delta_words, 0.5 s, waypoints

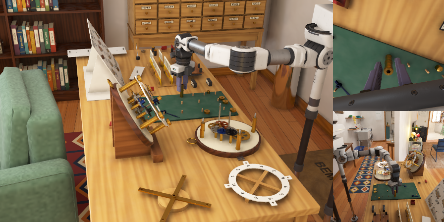R 85 793 1696, -1 100 0, 71 1 71, 28. Base. Camera 848, 1 48 88, 100 -2 0

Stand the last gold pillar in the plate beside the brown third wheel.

R down 7 close 28 B500501500
